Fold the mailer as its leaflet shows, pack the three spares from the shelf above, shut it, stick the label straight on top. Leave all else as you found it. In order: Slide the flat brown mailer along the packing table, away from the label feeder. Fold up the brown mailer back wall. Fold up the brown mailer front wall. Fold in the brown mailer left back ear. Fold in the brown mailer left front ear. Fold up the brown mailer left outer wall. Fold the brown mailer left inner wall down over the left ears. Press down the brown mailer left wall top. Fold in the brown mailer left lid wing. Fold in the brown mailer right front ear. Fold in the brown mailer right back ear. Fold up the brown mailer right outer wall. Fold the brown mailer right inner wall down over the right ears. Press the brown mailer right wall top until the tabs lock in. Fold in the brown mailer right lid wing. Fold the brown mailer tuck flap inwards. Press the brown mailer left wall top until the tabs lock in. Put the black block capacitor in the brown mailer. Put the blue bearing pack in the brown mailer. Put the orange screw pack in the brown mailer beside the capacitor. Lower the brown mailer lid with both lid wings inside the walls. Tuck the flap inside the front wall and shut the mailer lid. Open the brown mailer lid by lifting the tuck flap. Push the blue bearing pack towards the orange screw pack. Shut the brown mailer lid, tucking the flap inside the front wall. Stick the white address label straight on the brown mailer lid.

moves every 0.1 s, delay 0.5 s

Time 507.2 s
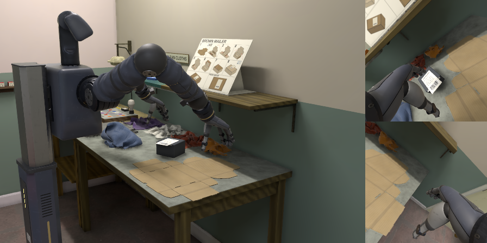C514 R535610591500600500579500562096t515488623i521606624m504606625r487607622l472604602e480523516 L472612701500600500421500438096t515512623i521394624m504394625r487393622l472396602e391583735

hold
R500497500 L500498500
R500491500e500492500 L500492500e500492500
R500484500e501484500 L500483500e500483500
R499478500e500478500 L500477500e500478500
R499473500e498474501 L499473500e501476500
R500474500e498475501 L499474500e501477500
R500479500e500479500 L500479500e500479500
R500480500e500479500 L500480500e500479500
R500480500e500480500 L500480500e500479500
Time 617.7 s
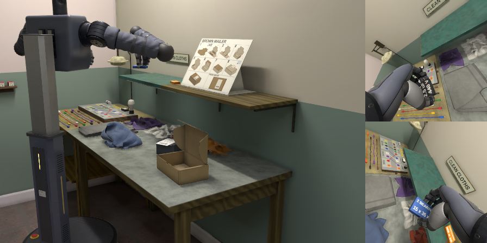C514 R433552813500600500510500600038t515517625i521570625m503569625r487569622l473567609e482528731 L339552849500600500442500419045t515483624i521423625m504423625r488430621l472428609e248528821

B500500582
B500500580
B500500577
B500500573
B500500569
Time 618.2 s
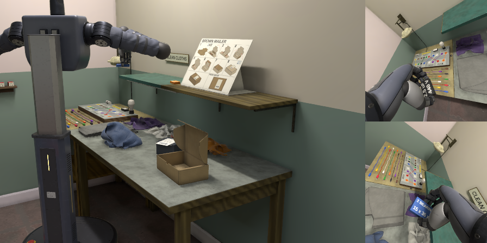C514 R404552835500600500482500598038t515517625i521570625m503569625r487569622l473567609e472528773 L304552842500600500467500406045t515483624i521423625m504423625r488430621l472428609e222528786

B500500564
B500500559
B500500553
B500500546
B500500539
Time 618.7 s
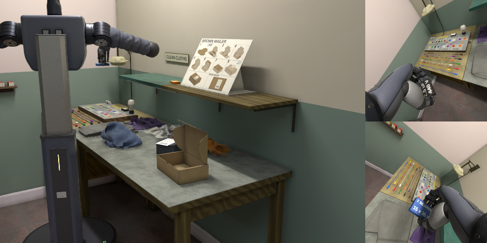C514 R369552847500600500454500589038t515517625i521570625m503569625r487569622l473567609e453528807 L271552825500600500495500400045t515483624i521423625m504423625r488430621l472428609e209528749

R502500500 B500500532
L501500501 B500500525
B500500518
R501499500 L502499501 B500500510
B498500503
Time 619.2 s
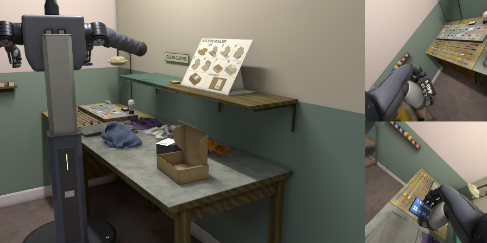C514 R343552849500600500437500578038t515517625i521570625m503569625r487569622l473567609e435528826 L252552808500600500516500401045t515483624i521423625m504423625r488430621l472428609e207528722

B493500499
B485500499
B476500500
B468500500
B460500500
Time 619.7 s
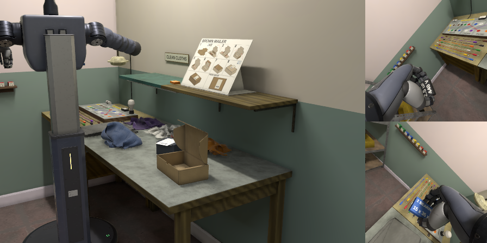C514 R334552849500600500432500573038t515517625i521570625m503569625r487569622l473567609e429528831 L246552802500600500523500403045t515483624i521423625m504423625r488430621l472428609e207528715

B453500500
B447500501
B442500501
B437500501
B434500501
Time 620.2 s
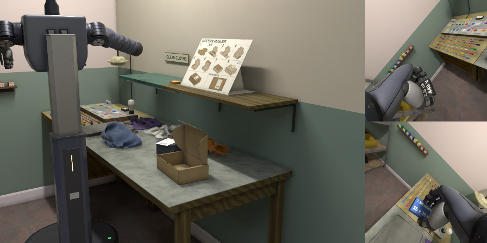C514 R340552839500600500432500573038t515517625i521570625m503569625r487569622l473567609e436528818 L252552792500600499523499403045t515483624i521423625m504423625r488430621l472428609e214528703

B431500501
B430500500
B430500500
L500500500 B430500501
B432500501
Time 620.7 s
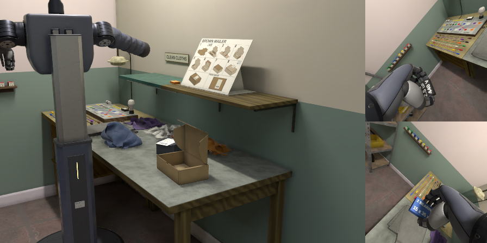C514 R354552812500600500431500573038t515517625i521570625m503569625r487569622l473567609e451528790 L266552764500600499523499403045t515483624i521423625m504423625r488430621l472428609e229528674

B435500501
B439500500
B444500501
B450500500
Rt500515498i499493499r501498500 B456500500
